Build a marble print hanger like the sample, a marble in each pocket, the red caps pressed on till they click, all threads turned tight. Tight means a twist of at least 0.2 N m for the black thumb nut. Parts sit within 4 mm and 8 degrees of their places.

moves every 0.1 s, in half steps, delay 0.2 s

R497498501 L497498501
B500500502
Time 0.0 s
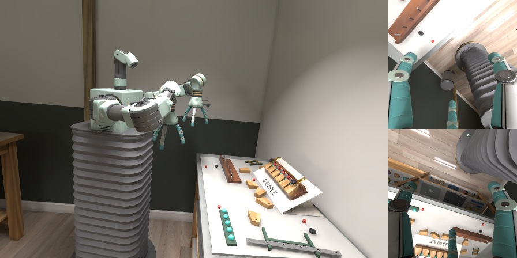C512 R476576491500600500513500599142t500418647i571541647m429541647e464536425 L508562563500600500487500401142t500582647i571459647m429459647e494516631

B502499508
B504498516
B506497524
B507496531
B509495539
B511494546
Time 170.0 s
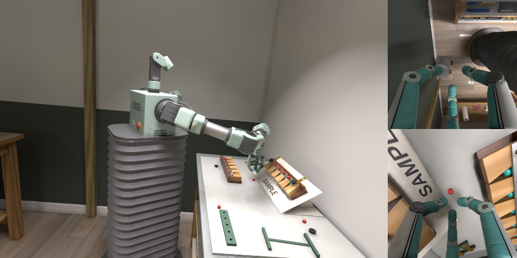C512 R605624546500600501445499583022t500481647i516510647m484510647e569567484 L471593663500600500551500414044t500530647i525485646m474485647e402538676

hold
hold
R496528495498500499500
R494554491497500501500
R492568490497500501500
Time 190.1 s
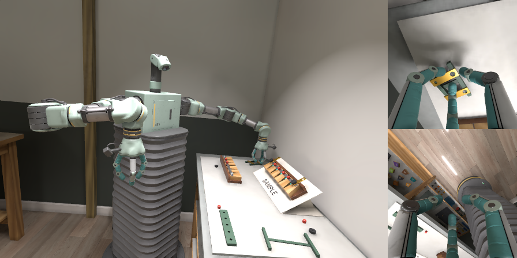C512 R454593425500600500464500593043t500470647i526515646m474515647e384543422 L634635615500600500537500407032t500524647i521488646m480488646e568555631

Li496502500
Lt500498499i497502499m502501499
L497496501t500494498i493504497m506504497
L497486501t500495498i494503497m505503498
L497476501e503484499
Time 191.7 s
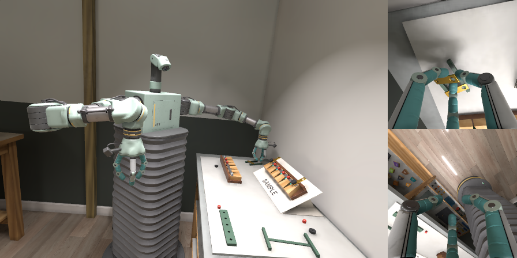C512 R454593425500600500464500593043t500470647i526515646m474515647e384543422 L634630615500600500537500407018t500515645i516493645m484493645e568551633

L412452412512568500500
L395472394512576500500
L389484388512578500500
L386494386513578499500
L386496386513578499500
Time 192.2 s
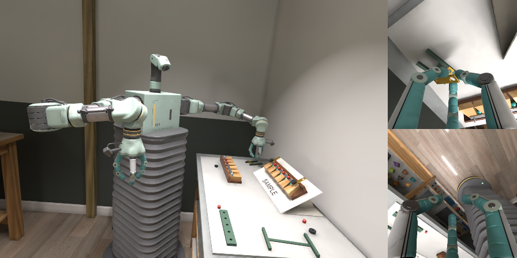C512 R454593425500600500464500593043t500470647i526515646m474515647e384543422 L621621602501600506501506400018t500515645i516493645m484493645e565546639

L386498386512580496500
L386498386510580495500
L385496387509580494500e532492435
L385496387509578494500
L384496389508578491500
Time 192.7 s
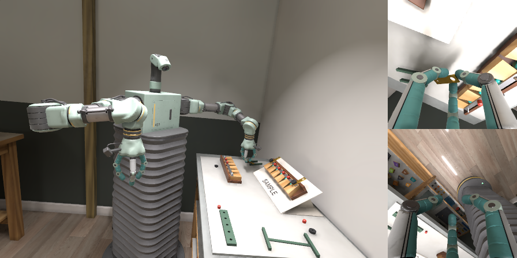C512 R454593425500600500464500593043t500470647i526515646m474515647e384543422 L598621578509599513447516417018t500515645i516493645m484493645e567545634

L385498390508578491500
L387498391507578490500
L392498394504576491500
L400500404501570491500
L413502417501560491500
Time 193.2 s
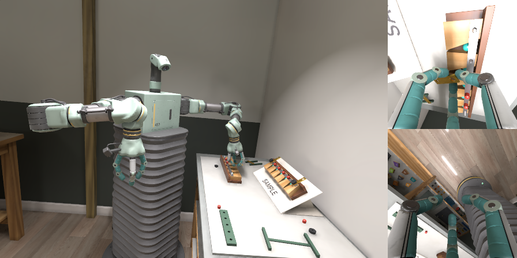C512 R454593425500600500464500593043t500470647i526515646m474515647e384543422 L575621554522597510412525460018t500515645i516493645m484493645e575544614

L435508439502544494500
L455512459500528496500
L475512479
L490508493
L497504501499502502500
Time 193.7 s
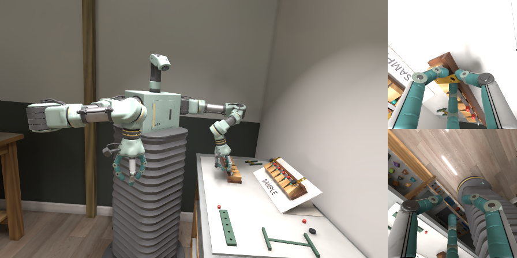C512 R454593425500600500464500593043t500470647i526515646m474515647e384543422 L558622536531595501405531499018t500515645i516493645m484493645e578544590

hold
hold
hold
hold
L500498504
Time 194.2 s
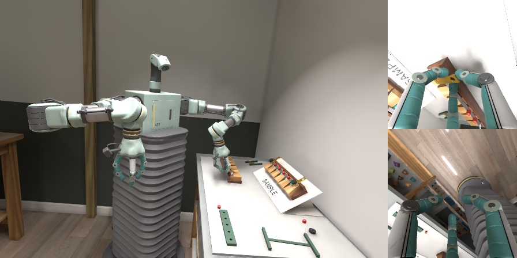C512 R454593425500600500464500593043t500470647i526515646m474515647e384543422 L557624536530595500405530501018t500515645i516493645m484493645e578545590

L500498507
hold
hold
hold
hold
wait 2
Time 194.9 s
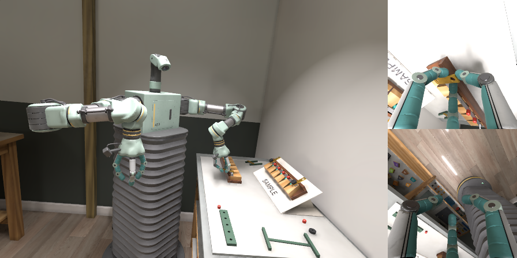C512 R454593425500600500464500593043t500470647i526515646m474515647e384543422 L558624536530595500405530501018t500515645i516493645m484493645e578545591

hold
L501498503499500497500
L502498504500500496500
L502502504500500493500
L502506504
L500510504
L500512504
L500512504
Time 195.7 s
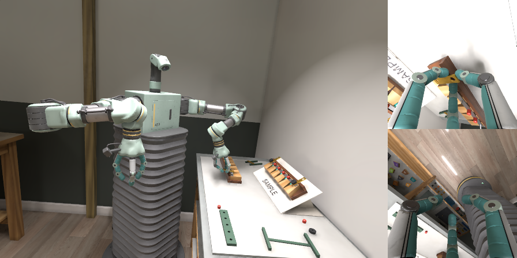C512 R454593425500600500464500593043t500470647i526515646m474515647e384543422 L558624536533594500406533501018t500515645i516493645m484493645e578545590

L501514503
L499512502
L499512502
hold
hold
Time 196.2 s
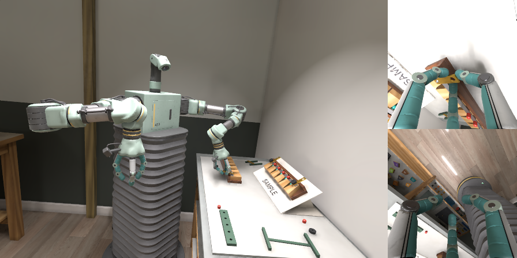C512 R454593425500600500464500593043t500470647i526515646m474515647e384543422 L558627537533594500406533500018t500515645i516493645m484493645e578547590

hold
hold
Li496500499m504500499
Lt500505501i500498500m500498500
Lt500509502i505495501m496495501
Lt500510502i506495501m494495501
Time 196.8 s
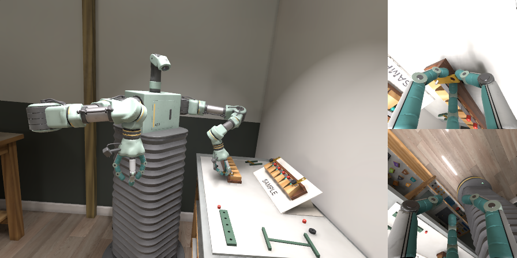C512 R454593425500600500464500593043t500470647i526515646m474515647e384543422 L558628537533594500406533501019t500515645i516492646m483492645e578548589

Lt500507501i506495501m494495501
Li503498501m497498501
Lm498498501
Rt500501500m501500500 Li502498501m498498501
R520500513500496500500t500505500i496498500m504498500 L502480504
R550506525500490500500 L503450507502498501500
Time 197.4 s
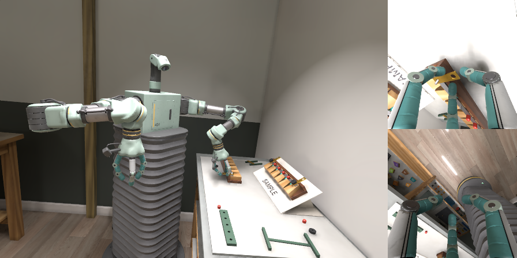C512 R454593425500600500464500593043t500470647i526515646m474515647e384543422 L558628537533594500406533501034t500525647i521488646m479488646e578548589

R587516542500482500500t500505500i496498500m504497500 L512424529500490507500i501499500
R616528553500476500500t500505500i496498500m504497500 L526410560499476516500
R632536561500470500500t500504500i496498500m504497500 L540410590496464524500t500504500i503498500m497498500
R637542567498468499500t500501500i499499500m501499500 L545412608496458528500
R639542568498468499500t500506498i492495497m508496497 L546416613493458529500t500504500
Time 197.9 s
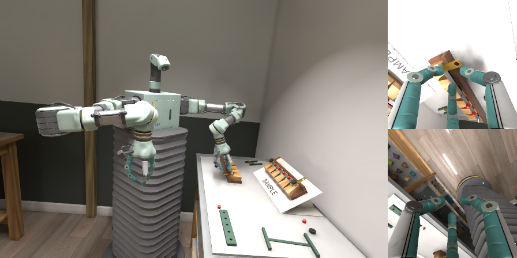C512 R465596430500600501456499590033t500476647i521513646m479512647e397545418 L560618540530595502405530496037t500526647i523487647m477487647e578541596

R637544567498468499500t500501500i498499500m502499500 L544420612492458528500
R639544566500468500500t500505498i494496497m507497497 L543428604491462525500
R638544563501468498500t500499501i502501501m499501501 L536436592493466522500
R638544563499468497500t500498501i502501501m498501501 L529448576494472517500
R636546562499468497500 L525460561495478511500
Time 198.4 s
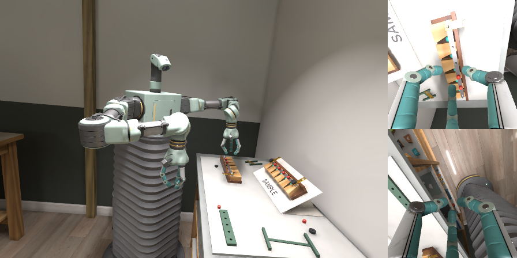C512 R498606445499600500435499576019t500482645i515509645m485509645e437552418 L570600565508600502407508464044t500530647i526485647m474485647e566536636

R636546562499468497500 L515474543497486508500
R635546561498470499500
R625542557498472499500
R611542550499474497500 L497496501
R585540538501478498500
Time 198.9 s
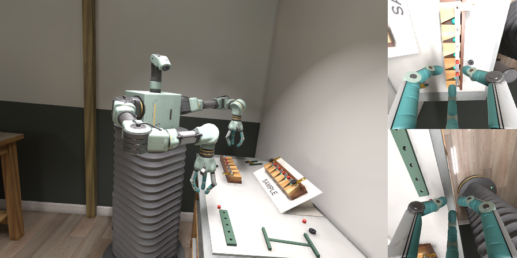C512 R527616458499600500419500559025t500479647i518510646m482510646e466557430 L574594575500600500412500452044t500530647i526485647m474485647e561536644

R556540527501484498500
R531532515
R510520507
R502508501
hold
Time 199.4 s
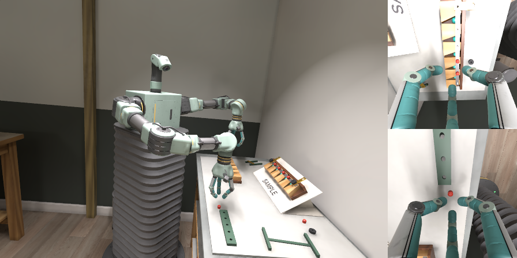C512 R542624465499600500413499549025t500479647i518510646m482510646e477560438 L574594575500600500412500452044t500530647i526485647m474485647e561536644

hold
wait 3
R496498500 L497496498
R494496498 L495496497
hold
hold
